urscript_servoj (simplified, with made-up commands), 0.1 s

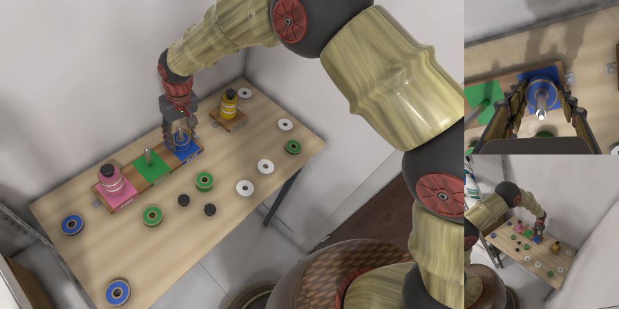R joints -19 36 30 74 0 40 8, 649 214 49, -1 0 -100, 19 -98 0, 53. Torso joints 255. Base. Camera 113 351 793, 48 -30 -82, -37 -92 12
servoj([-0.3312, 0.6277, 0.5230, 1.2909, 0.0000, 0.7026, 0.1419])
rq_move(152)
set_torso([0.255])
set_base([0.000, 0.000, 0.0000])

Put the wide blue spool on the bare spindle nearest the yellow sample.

servoj([-0.3313, 0.6324, 0.5240, 1.2887, -0.0003, 0.6997, 0.1423])
rq_move(125)
